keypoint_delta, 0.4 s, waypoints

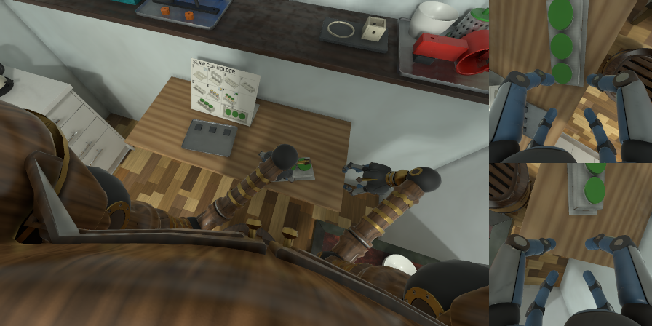R 505 819 309, -23 91 35, 68 -11 73, 84, tips 0 -52 179, 52 0 179, 0 52 178, -52 0 179. L 138 787 347, 5 96 29, 75 15 -65, 90, tips 0 55 179, 55 0 179, 0 -55 179, -55 0 179. Camera 1821, 0 90 43, 100 0 0

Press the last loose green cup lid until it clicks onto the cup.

R500500500496501497502500504t500499500i500500500m500499500r499499500 L469493480499502512492491514t500500500i500500500m500500500r500500500
